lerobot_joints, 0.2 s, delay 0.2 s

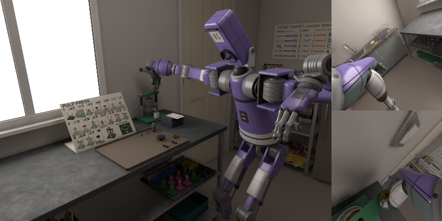R joints 106 95 -69 49 46 -99 89, 178 -809 229, 1 0 -100, -77 -64 0, 26, tips 14 25 125, 24 65 125, 6 67 125, -10 43 55. L joints 114 114 -59 122 97 -78 16, 329 452 321, 0 0 -100, -100 -9 0, 96, tips 15 12 123, 21 -106 124, 4 -106 125, -13 -107 122. Torso joints 431. Base. Camera 980 881 611, -45 -85 -29, -88 47 -3
{"right_j1.pos": 105.6, "right_j2.pos": 94.5, "right_j3.pos": -68.9, "right_j4.pos": 49.1, "right_j5.pos": 46.3, "right_j6.pos": -99.4, "right_j7.pos": 88.9, "right_grip.pos": 27, "right_thumb_x.pos": 14.5, "right_thumb_y.pos": 24.8, "right_thumb_z.pos": 125.0, "right_index_x.pos": 24.3, "right_index_y.pos": 65.0, "right_index_z.pos": 125.5, "right_middle_x.pos": 6.0, "right_middle_y.pos": 67.1, "right_middle_z.pos": 124.9, "right_ring_x.pos": -9.9, "right_ring_y.pos": 43.4, "right_ring_z.pos": 55.4, "left_j1.pos": 113.7, "left_j2.pos": 113.6, "left_j3.pos": -59.0, "left_j4.pos": 122.4, "left_j5.pos": 96.6, "left_j6.pos": -78.1, "left_j7.pos": 16.5, "left_grip.pos": 100, "left_thumb_x.pos": 15.1, "left_thumb_y.pos": 12.0, "left_thumb_z.pos": 123.1, "left_index_x.pos": 21.1, "left_index_y.pos": -105.7, "left_index_z.pos": 124.2, "left_middle_x.pos": 4.0, "left_middle_y.pos": -106.2, "left_middle_z.pos": 125.3, "left_ring_x.pos": -12.5, "left_ring_y.pos": -106.9, "left_ring_z.pos": 121.5, "t1.pos": 431.0, "forward.pos": 0.0, "left.pos": 0.0, "turn_left.pos": 0.0}

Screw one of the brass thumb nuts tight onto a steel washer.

{"right_j1.pos": 113.1, "right_j2.pos": 110.7, "right_j3.pos": -79.9, "right_j4.pos": 69.8, "right_j5.pos": 56.9, "right_j6.pos": -77.7, "right_j7.pos": 59.3, "right_grip.pos": 34, "right_thumb_x.pos": 15.7, "right_thumb_y.pos": 22.8, "right_thumb_z.pos": 124.4, "right_index_x.pos": 24.1, "right_index_y.pos": 70.0, "right_index_z.pos": 125.5, "right_middle_x.pos": 6.0, "right_middle_y.pos": 69.6, "right_middle_z.pos": 125.0, "right_ring_x.pos": -9.9, "right_ring_y.pos": 43.0, "right_ring_z.pos": 55.8, "left_j1.pos": 113.5, "left_j2.pos": 113.6, "left_j3.pos": -59.6, "left_j4.pos": 122.5, "left_j5.pos": 96.3, "left_j6.pos": -77.7, "left_j7.pos": 16.6, "left_grip.pos": 100, "left_thumb_x.pos": 15.1, "left_thumb_y.pos": 12.0, "left_thumb_z.pos": 123.1, "left_index_x.pos": 21.1, "left_index_y.pos": -105.7, "left_index_z.pos": 124.2, "left_middle_x.pos": 4.0, "left_middle_y.pos": -106.2, "left_middle_z.pos": 125.3, "left_ring_x.pos": -12.5, "left_ring_y.pos": -106.9, "left_ring_z.pos": 121.5, "t1.pos": 433.2, "forward.pos": -0.1, "left.pos": 0.0, "turn_left.pos": 0.0}
